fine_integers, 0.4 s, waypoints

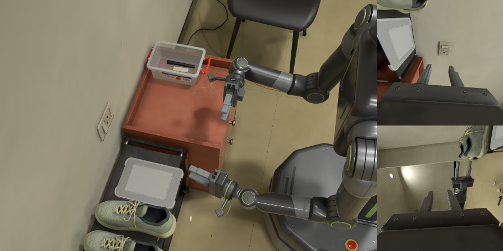R 483 3 703, 5 100 0, 0 0 -100, 35. L 546 188 587, 97 -23 0, 0 0 100, 43. Camera 366 824 1956, 15 -51 -85, -97 -25 -2
48280,267,70294,-15680,413,-367,3501,54618,18757,58687,13138,10388,10361,4287

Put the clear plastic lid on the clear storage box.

48299,265,60262,-15682,409,-372,3501,54604,18773,48637,13137,10375,10367,4287
